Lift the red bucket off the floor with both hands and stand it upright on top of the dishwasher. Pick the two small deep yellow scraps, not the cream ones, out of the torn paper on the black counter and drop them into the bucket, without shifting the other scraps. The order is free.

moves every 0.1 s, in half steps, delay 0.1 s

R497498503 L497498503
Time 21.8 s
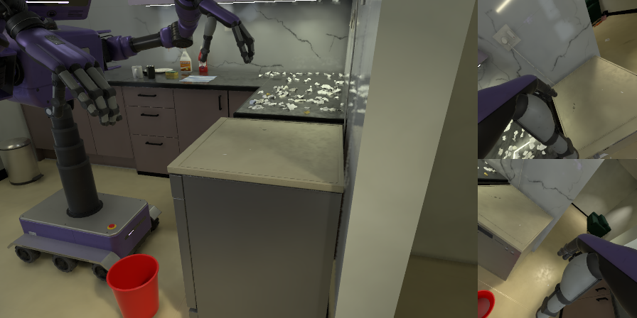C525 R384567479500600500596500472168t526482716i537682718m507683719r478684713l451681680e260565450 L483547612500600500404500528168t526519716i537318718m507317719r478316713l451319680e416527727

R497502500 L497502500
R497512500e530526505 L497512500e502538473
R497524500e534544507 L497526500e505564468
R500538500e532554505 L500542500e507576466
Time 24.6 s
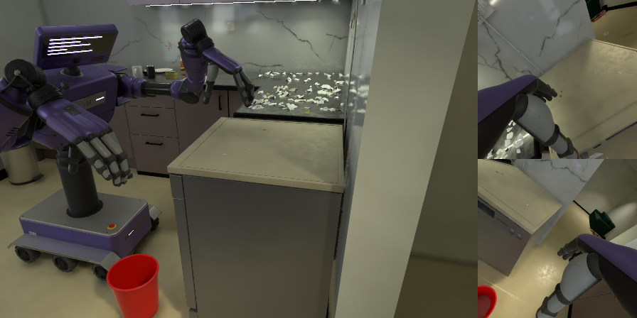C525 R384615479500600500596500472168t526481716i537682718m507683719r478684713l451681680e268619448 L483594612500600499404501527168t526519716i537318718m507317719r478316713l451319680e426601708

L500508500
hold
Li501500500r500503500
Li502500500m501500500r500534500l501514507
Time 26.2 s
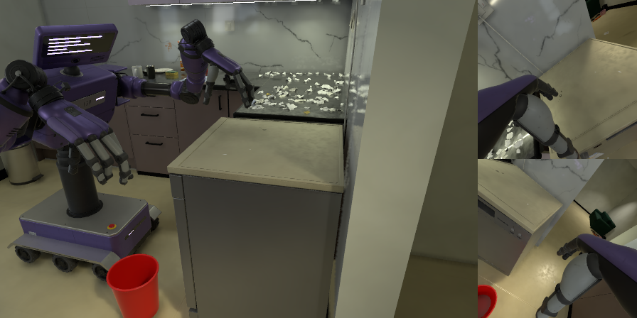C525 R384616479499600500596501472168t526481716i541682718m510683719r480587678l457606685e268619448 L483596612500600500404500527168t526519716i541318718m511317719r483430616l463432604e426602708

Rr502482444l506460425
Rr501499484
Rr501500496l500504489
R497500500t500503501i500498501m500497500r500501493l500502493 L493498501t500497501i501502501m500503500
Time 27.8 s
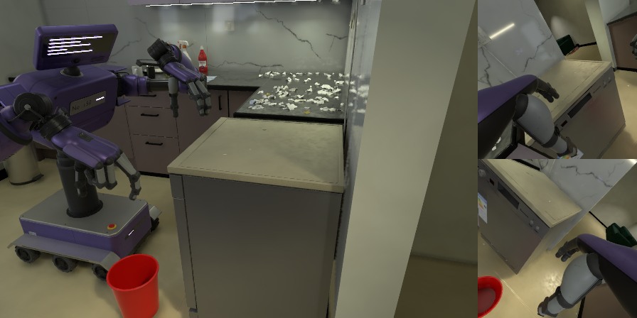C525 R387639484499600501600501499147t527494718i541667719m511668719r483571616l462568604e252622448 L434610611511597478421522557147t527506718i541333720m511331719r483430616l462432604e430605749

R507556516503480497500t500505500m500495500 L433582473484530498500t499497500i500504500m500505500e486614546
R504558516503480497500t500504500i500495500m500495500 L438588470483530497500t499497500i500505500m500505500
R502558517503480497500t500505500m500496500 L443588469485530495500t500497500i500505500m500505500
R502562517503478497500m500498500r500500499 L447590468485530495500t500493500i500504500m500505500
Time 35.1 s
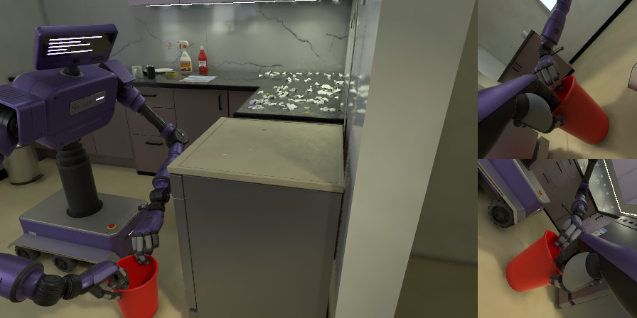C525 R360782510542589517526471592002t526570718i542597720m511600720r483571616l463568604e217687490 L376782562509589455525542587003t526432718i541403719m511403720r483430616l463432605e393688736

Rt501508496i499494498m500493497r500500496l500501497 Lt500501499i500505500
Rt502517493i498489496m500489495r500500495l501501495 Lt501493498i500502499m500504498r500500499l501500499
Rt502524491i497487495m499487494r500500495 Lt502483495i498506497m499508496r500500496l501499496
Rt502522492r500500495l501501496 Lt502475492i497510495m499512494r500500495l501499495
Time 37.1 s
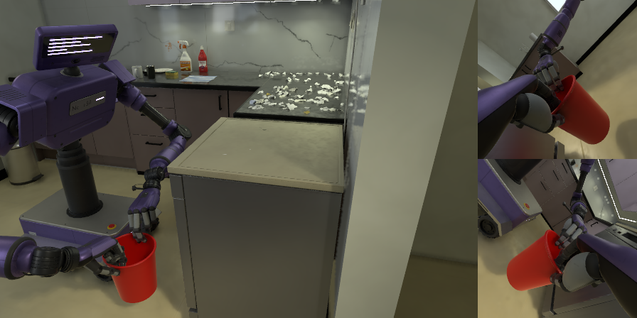C525 R363745513540590518521472594000t526573716i541595719m511597719r482576598l461574589e215671477 L376745566512589455519542589000t526428717i541406719m512403719r483425598l461427589e397684747

R514390512504492499500 L498392516500494500500e522472512
R512392513503492500500 L497392517500494500500e525472506
R514390514501492499500 L500390517500494500500e530466505
R517390515501494499500 L500390517500494500500e530462502
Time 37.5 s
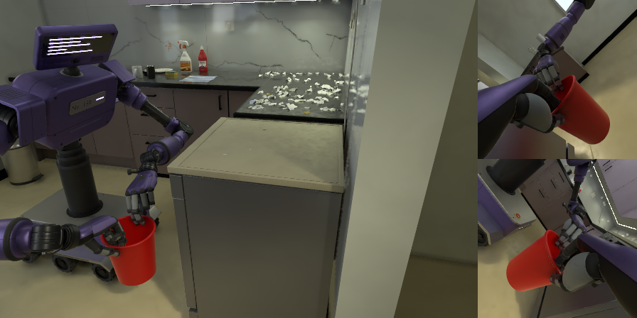C525 R366721516539590520516472595000t526573716i541595719m511597719r482576598l461574589e219662469 L376721570514589456514543589000t526428717i541406719m512403719r483425598l461427589e401679750

R517390515504494499500 L501390518500496500500
R515390516504494499500 L501390518500496500500
R515390516503494497500 L502390517500496500500
R515390516503494497500e555472470 L504390518501496499500
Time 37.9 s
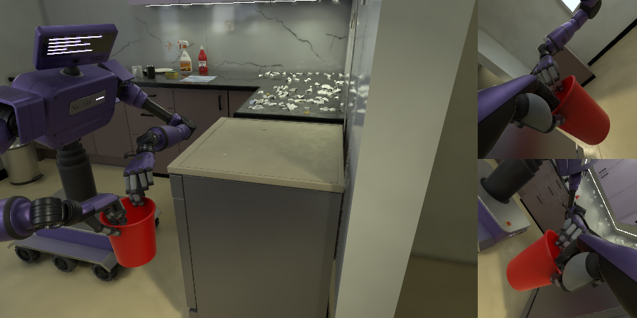C525 R371695521538590522511472595000t526573716i541595719m511597719r482576598l461574589e226655463 L377695575516588456510543590000t526428717i541406719m512403719r483425598l461427589e406672750

R515390519504496499500 L507390519501496499500
R515392516503496500500 L505390517501496501500e540438490
R515392516503496497500 L507392516501496501500e538434491
R517394517 L508394517501496499500e537432492
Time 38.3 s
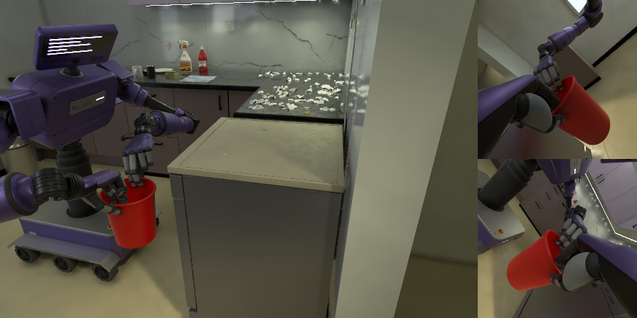C525 R374674524536590523508473596000t526573716i541595719m511597719r482576598l461574589e237645456 L379675579517589457507543590000t526428717i541406719m512403719r483425598l461427589e414659747

R517400517504498496500e565506493 L511398517
R515402516e579534505 L512402516501498499500
R517406515e589546512 L512406516500498500500i498511496m498515493r499499499
R518408516503498497500e589526506 L512406516
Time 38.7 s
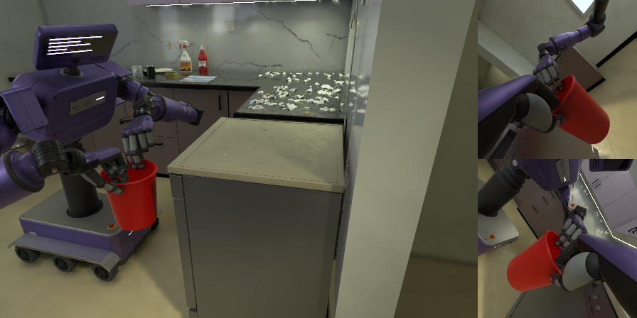C525 R377654528536590524507472596000t526573716i541595719m511597719r482576598l461574589e250647455 L381654583518589457506542590000t526428717i541405719m511403719r483425598l461427589e421645745

R519408517503498497500 L515406516500498500500
R518408516 L515408516
R518408516 L517410515
R521410516 L519408515
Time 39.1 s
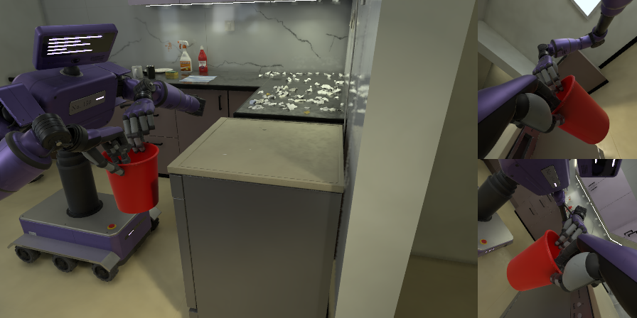C525 R382632532536590524505472596000t526573716i541595719m511597719r482576598l461574589e266642454 L386632587518589458505542591000t526428717i542406719m511404719r482425598l461427589e426631745

R521410516 L521408516
R521410516 L521408516
R524408516 L524408516
R526406516 L526406516
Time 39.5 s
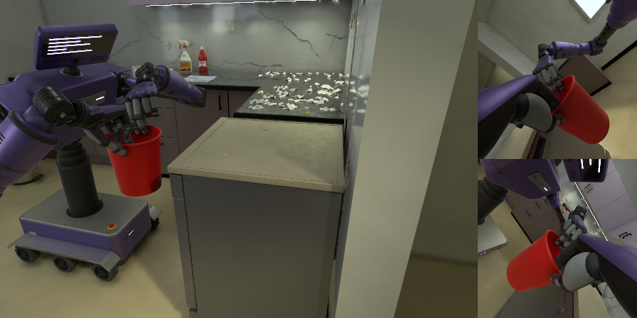C525 R387615535535590524505472596000t526573716i541595719m511597719r482576598l461574589e283636454 L390615590518589458505542591000t526428717i542405719m511404719r482425598l461427589e429617746

R528404518 L531404518e507450519
R531402518502504496500e582460513 L535402516497500500500e505452520
R534402518e579454516 L541400517
R536398518503504494500 L543398517497502500500
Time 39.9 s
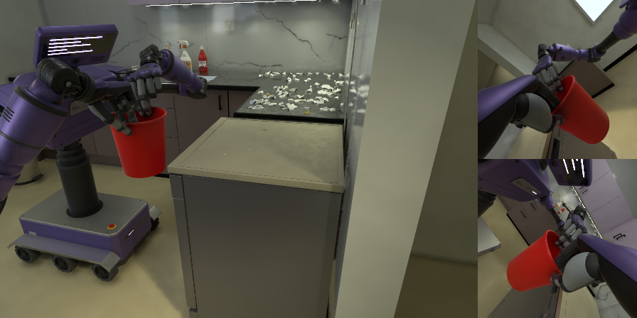C525 R395592539535590524506472596000t526573716i541595719m511597719r482576598l461574589e302624457 L399592594517589458506542591000t526428717i542405719m511404720r482425598l461427589e430603749

R542400518503506494500 L548400518
R546404517502506496500 L553404515496502498500
R551408515502506496500 L559406516496502498500
R555410517500508494500 L563410514497502500500
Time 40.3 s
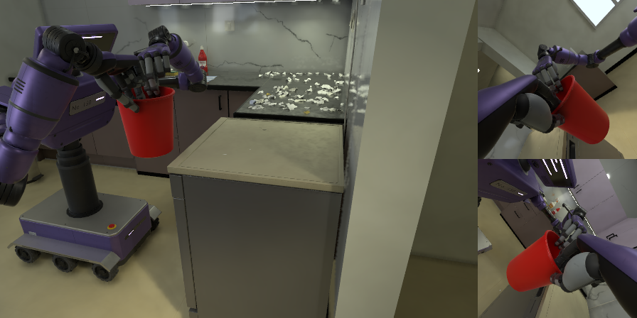C525 R404574542536590524508471595000t526573716i541595719m511597719r482576598l461574589e319610463 L410574597516589457509542590000t526428717i542405719m511404720r482425598l461427589e430593750

R559416516500508494500 L568414513499502499500
R563420514502508493500 L575420512497502497500
R569430512502508493500e553448538 L582426511496502498500
R576436510500510494500e549448539 L588434508496502498500
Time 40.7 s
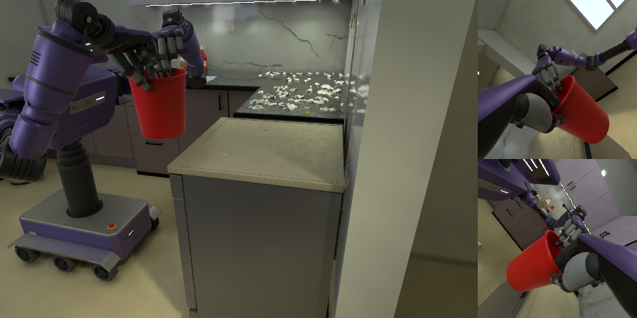C525 R418556545536590523512471595000t526573716i541595719m511597719r482576598l461574589e333595471 L426557599514589457513542590000t526428717i542405719m511404719r482425598l461427589e429585747

R583444509500510494500e551454545 L592442507496502498500
R585454508500510494500e550458547 L596452505497502497500
R590466505500510492500e547466546 L603464504497502497500
R595476504500510492500e541474546 L603474501497500497500
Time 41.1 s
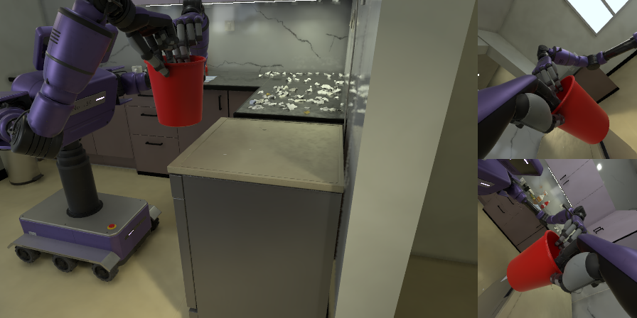C525 R437546546537591521517472594000t526573716i541595719m511597719r482576598l461574589e343581482 L448546600511589456518542589000t526428717i542405719m511404719r482425598l461427589e429579741

R598486501500508492500e538476546 L608484500497500497500
R599496500499508493500 L606492498
R602510497499508493500 L606508496497498497500
R603520495499508493500 L608518494
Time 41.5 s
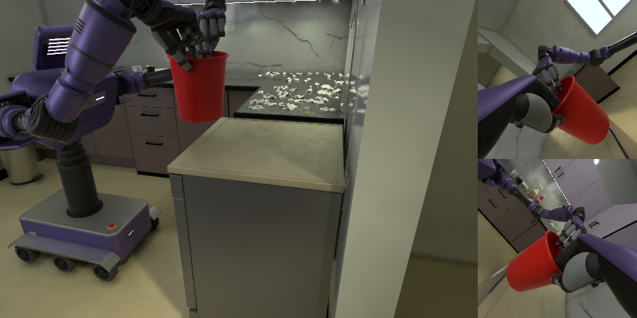C525 R462545547538590520519471594000t526573716i541595719m511597719r482576598l461574589e351572494 L474546600508589455521543588000t526428717i542405719m511404719r482425598l461427589e427575732

R601530495499508493500 L605528494499496496500
R596538494 L598534493500496494500e490478449
R588546494 L588540491
R579550493 L577546493
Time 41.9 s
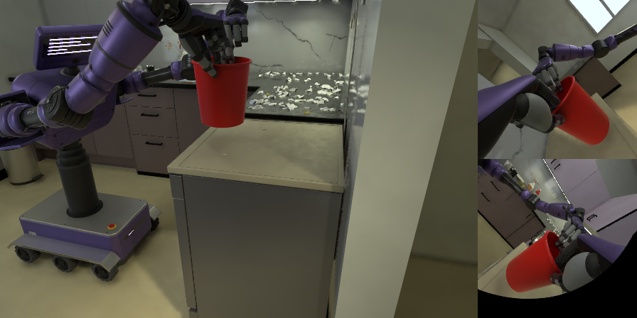C525 R480552546538590520520470593000t526573716i541595719m511597719r482576598l461574589e359566506 L493552599508589455522543588000t526428717i542405719m511404719r482425598l461427589e425569721

R561550494 L558546494
R544546497 L540542495
R524538496 L521534496
R511530497t502520493m499488494r500500499 L507524496
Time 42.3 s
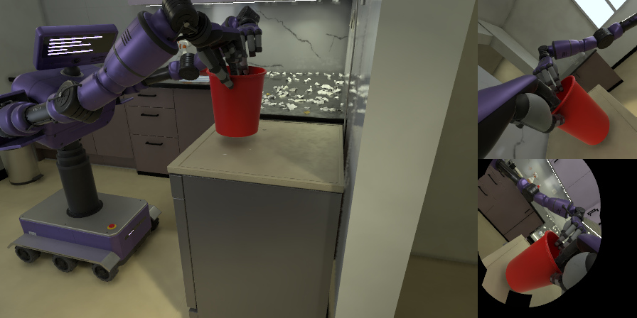C525 R491561545539590519521471593000t526573716i541595719m511597719r482576598l461574589e362566512 L504562598509589455521543588000t526428717i542405719m511404719r482425598l461427589e424570717

R501518499 L499512499
R497506500 L496502501
hold
L494496503497500500500
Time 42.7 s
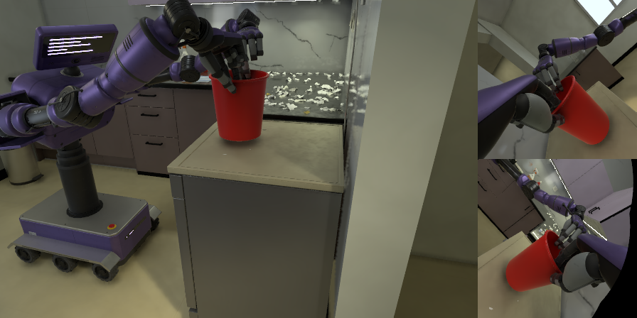C525 R492563544541590518521471593000t526572716i541595719m511597719r482575598l461574589e362569511 L505564598511589455521542588000t526428717i542406719m511404720r482425598l461427589e425572718

L496500501
hold
hold
hold
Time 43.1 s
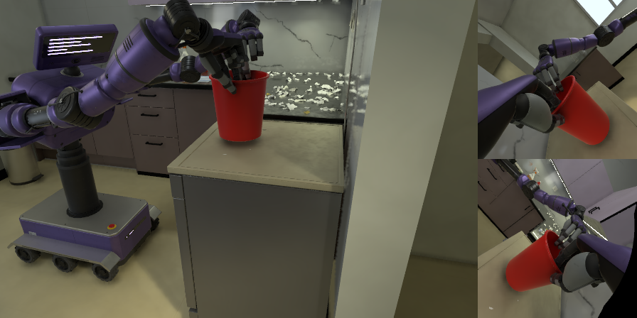C525 R492564544541590518521471593000t526572716i541595719m511597719r482575598l461574589e362570510 L505564598511588455521543588000t526428717i542406719m511404720r482425598l461427589e425573718

L493492504
R494496503 L493494504
hold
R493496501
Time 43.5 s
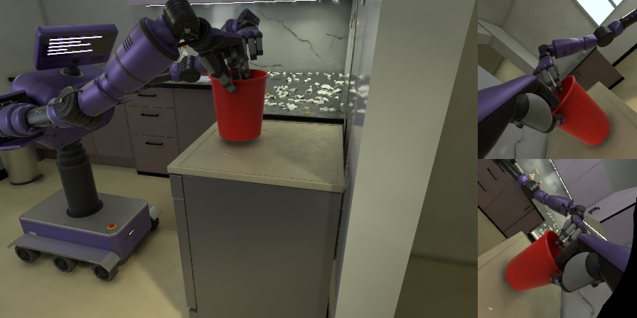C525 R492564544541590518521471593000t526573716i541595719m511597719r482575598l461574589e362569510 L504564598511589455521542588000t526428717i542406719m511404720r482425598l461427589e425572719

hold
hold
R496512501 L496510501
R496524501 L497522503
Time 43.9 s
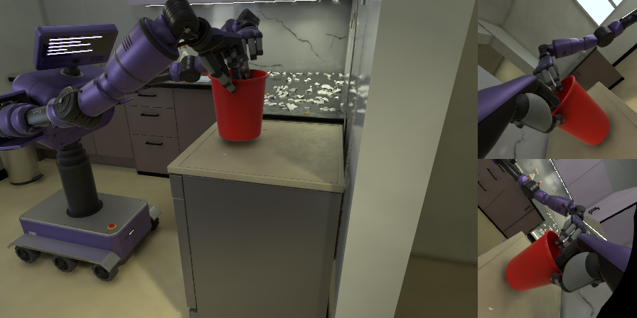C525 R491565544541590518522472593000t526573716i541595719m511597719r482575598l461574589e362571510 L504565598511589455521542588000t526428717i542406719m511404720r482425598l461427589e426573719

R496528501e504520502 L497526503
R496522501 L497520503
R494508500 L493510501
R494504500t501515495i499491497m500491496 L493504501500500500500t501482494i498508497m499512494
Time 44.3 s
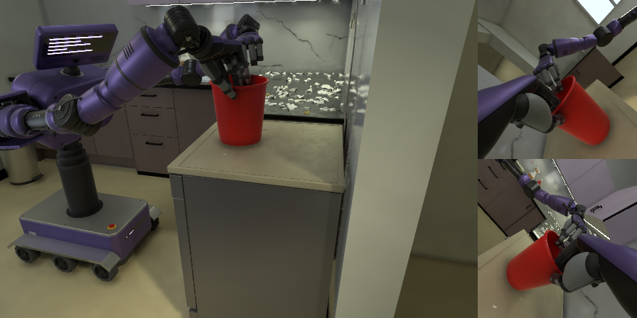C525 R492569544541589518522472593000t526573716i541595719m511597719r482575598l461574589e361575507 L504569598511588455521543588000t526428717i542406719m511404720r482425598l461427589e427578721

Rt500505498i500497499m500497498 Lt500494498i499503499m500504498
Rt500499500i500501500m500501500 L497502503t500501500i500499500m500499500l500500501
Rt500498500i499502500m499502500 Lt500502500i500498500m500498500l500500501
Rt500497500i499503500m500503500 Lt500503500i500497500m500497500l501500500
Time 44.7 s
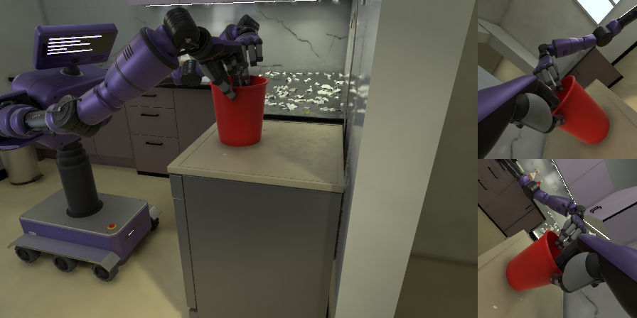C525 R492570544541589518521471593001t526571717i541597719m511599719r482575598l461574589e361576506 L504570598511589455521542588002t526431717i542404719m511402720r482425598l461427589e427579721

Rt500496500i500504500m500503500 Lt500504500i500496500m500496500l501500500
R496498501t500486501i500510500m500512500r500496505l501496504 Lt500514500i500489500m500489500r501504505l501503506
Rt500483501i501515500m500514500r500495507l501498505 Lt500517500i500486500m500487499r501505507l501501506
Ri500511500m500509500r500497511l501497509 Lt500513500i500489500r500501508l501502506
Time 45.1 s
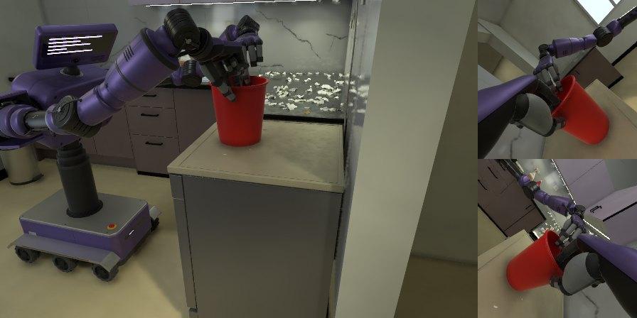C525 R492570544541589518522471593026t526558717i541608719m511611719r483571603l461570593e361576506 L504570598511589455521542588026t526444717i542392719m511391719r483429603l461429594e427579721

Rt500493500r501499507 Lm500496500r500501506l502504506
Ri500501500m500499500l500500503 Ll502504506
Rr500500504l501500503 Lr500500504l501501506
Rl501500503 Lr500500504l501500503
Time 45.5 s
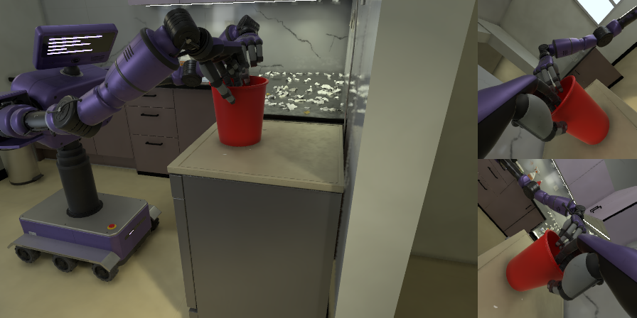C525 R492570544541589518522471593036t526551717i541613719m511613719r483570612l462569600e361576506 L504570598511589455521542588036t526449717i542387719m511387719r483429611l463432602e427579721

Rr499500504l501500503 Lr500500504l500499503
Rr499500503l500500503 Lr500500504
Rr500500502
Rl501499502
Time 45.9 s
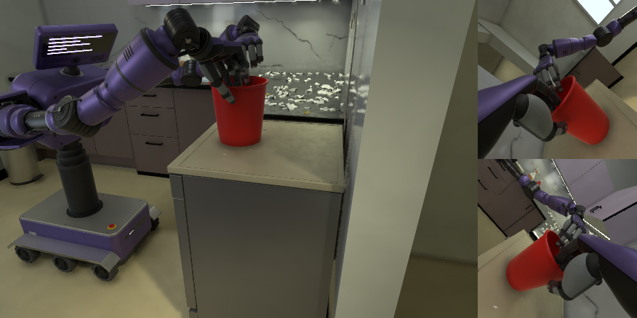C525 R492570544541589518522471593036t526551717i541613719m511613719r482571615l462569604e361576506 L504570598511589455521542588036t526450717i542387719m511387719r483429615l462432604e427579721

hold
Lr500501500
hold
R496500501 L496500501
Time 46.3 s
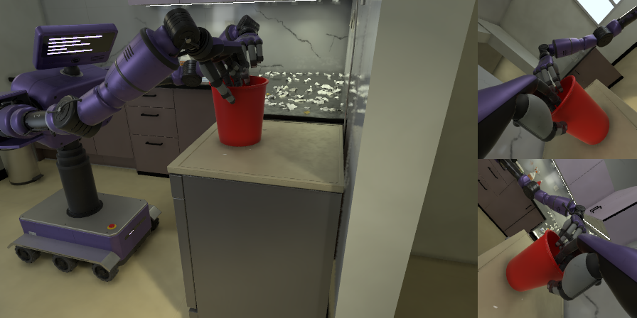C525 R492570544541589518522471593036t526551717i541613719m511613719r483570615l463568604e361576506 L504570598511589455521542588036t526450717i542387719m511387719r483430615l462432604e427579721

hold
hold
hold
hold
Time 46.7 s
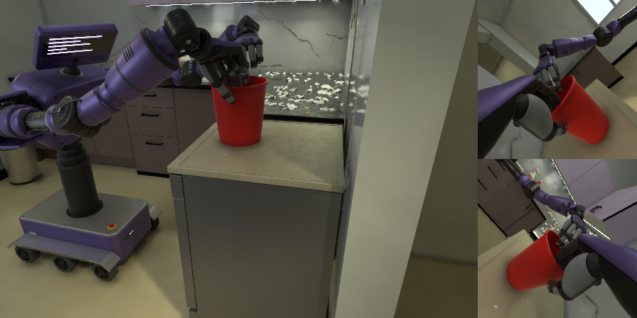C525 R492571544541589518522471593036t526551717i541613719m511613719r483570615l463568604e361577506 L504571598511589455521542588036t526450717i542387719m511387719r483430615l462432604e427579721

R496480501 L496480501
R494462500 L497462503
R492438500 L493438507
R484426498 L488424511
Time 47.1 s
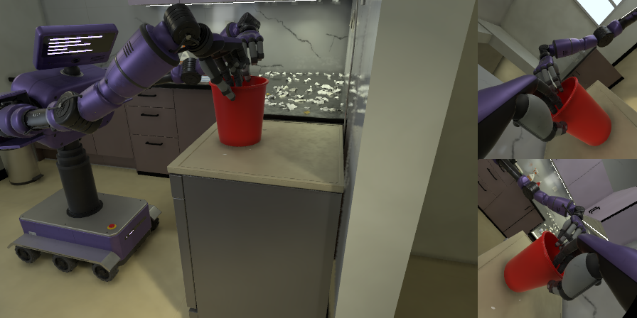C525 R492563544541589520521470593036t526551717i541613719m511613719r483570615l463568604e362569510 L505564598510588454521543588036t526450717i542387719m511387719r483430615l462432604e425572718

R465426486 L485424534501500499500
R444434470 L479434556
R428452456 L475452579e507494548
R418470451e472520444 L472470587e514518570
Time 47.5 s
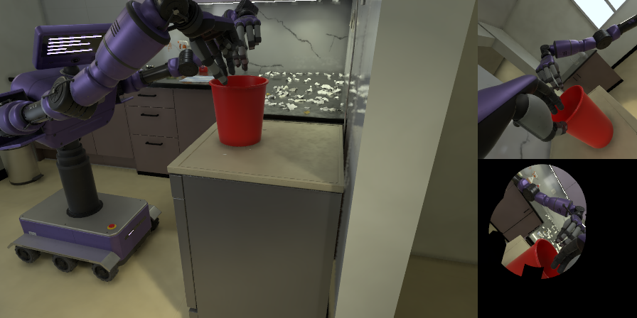C525 R482549538541589518522472593036t526551717i541613719m511613719r483570615l463568605e357563506 L501550609511589455521542588036t526449717i542387719m511387719r483430615l462432604e424565724

R419482453 L474480588
R425480456 L475480579
R436482464 L477482566498502504500
R453488473 L482488550
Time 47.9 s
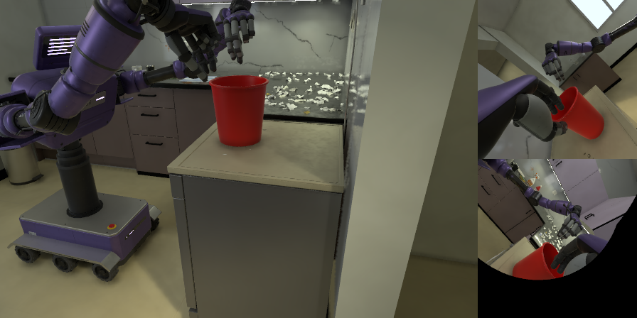C525 R466546528543589517522471593036t526551717i541613719m511613719r483570615l463568604e349570492 L496546626513588455520542588036t526450717i542387719m511387719r483430615l462432604e427572741

R475496485 L491494528
hold
R499500501
hold
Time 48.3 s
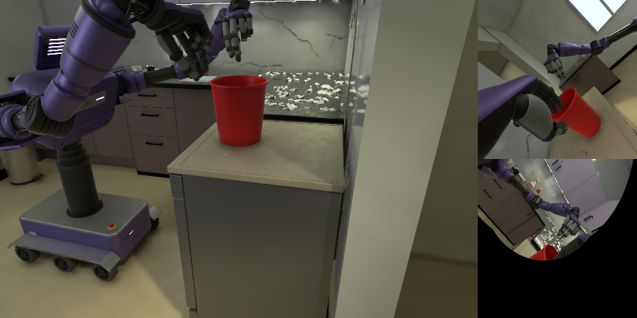C525 R463545526542589519521471593036t526551717i541613719m511613719r483570615l463568604e348570491 L495546629511588454520543588036t526450717i542387719m511387719r483430615l462432604e427572743

hold
L496498501
E508493
E531474
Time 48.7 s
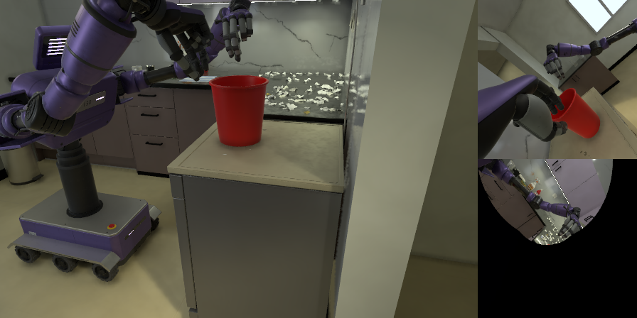C525 R463545526541589518522471593036t526551717i541613719m511613719r483570615l463568604e348569491 L495546629511589455521543588036t526450717i542387719m511387719r483430615l462432604e427571743

R496498501 E564447
E596421
E617404
E622399
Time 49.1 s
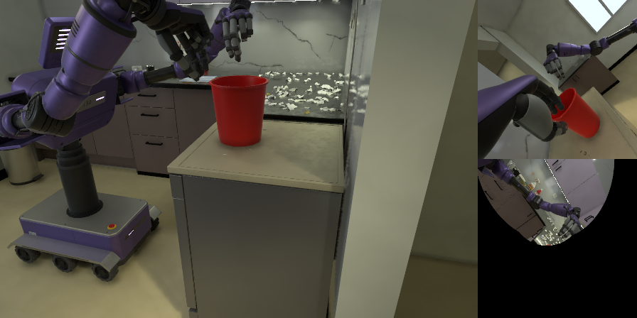C525 R463545526541589518522471593036t526551717i541613719m511613719r483570615l463568604e348569491 L495546629511589455521543588036t526450717i542387719m511387719r483430615l462432604e427571742

E610409
E582432
hold
hold
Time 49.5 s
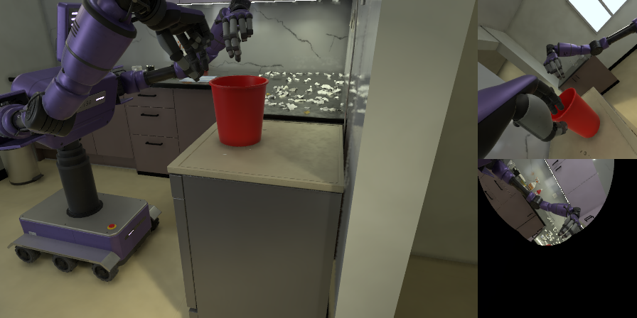C525 R463545526541589518522471593036t526551717i541613719m511613719r483570615l463568604e348569491 L495546629511589455521543588036t526450717i542387719m511387719r483430615l462432604e427571742

hold
hold
hold
hold
hold
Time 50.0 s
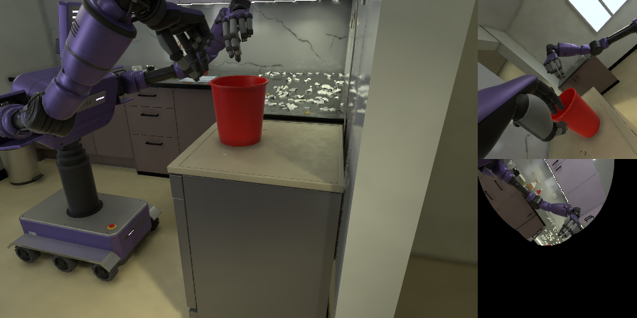C525 R463545526541589518522471593036t526551717i541613719m511613719r483570615l463568604e348569491 L495546629511589455521543588036t526450717i542387719m511387719r483430615l462432604e427571743

Lt501501501i500498501
Lt500512503i499484504m499511492
Lt499535504i496466504m498532465
Lt500548502i492446500m499536435
Lt501548497i487451495m498519434
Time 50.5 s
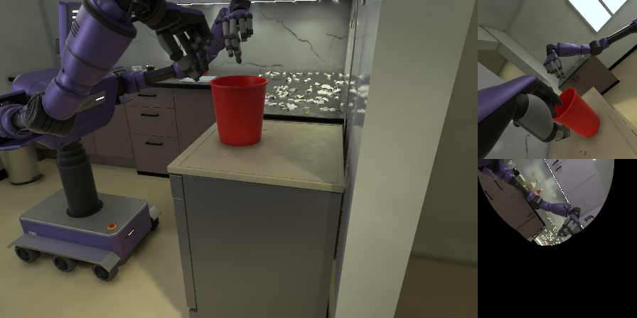C525 R463545526541589518522471593036t526551717i541613719m511613719r483570615l463568604e348569491 L495546629511589455521543588074t525485722i539349724m508420678r483430615l462432604e427571743

Lt501533494i489470493m502503455
Lt500518495i493489496m502502484
Lt500508498i498495498m501500491
hold
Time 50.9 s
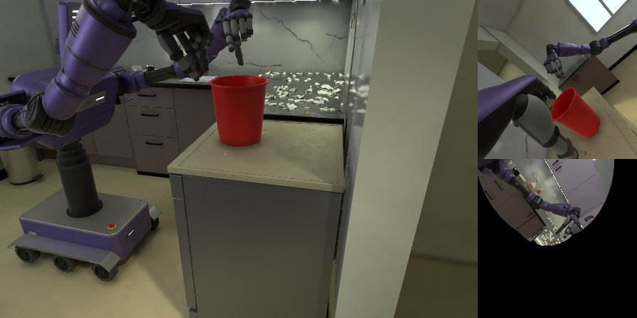C525 R463545526541589518522471593036t526551717i541613719m511613719r483570615l463568604e348569491 L495546629511589455520543588119t526518716i526320718m511425634r483430615l462432604e427571743

hold
Li500497499
hold
hold
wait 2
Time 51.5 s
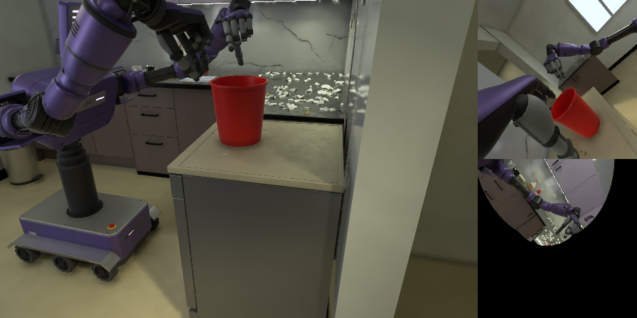C525 R463545526541589518522471593036t526551717i541613719m511613719r483570615l463568604e348569491 L495546629511589455521543588121t527519716i526320718m511423630r483430615l462432604e427571743

hold
hold
hold
hold
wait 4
